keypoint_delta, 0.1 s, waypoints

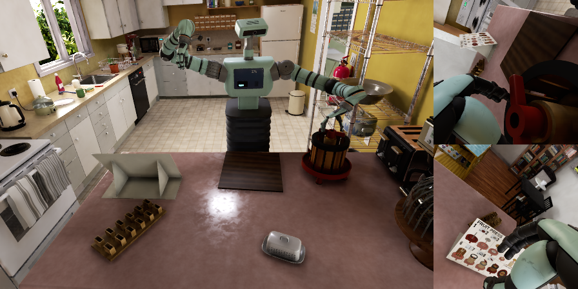R -189 302 1373, 0 100 0, -38 0 -93, 34, tips 13 16 104, 20 62 105, 5 63 105. L 553 611 1161, -2 96 -29, 100 0 -5, 74, tips 7 4 103, 22 -75 107, 5 -88 105. Base. Camera 879, -3 50 87, 100 5 0

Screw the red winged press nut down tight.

R500500500502500504499500495t500500500i500500500m501500500 L480463501517502525505500486t504504501i498489498m500500500 B500500500
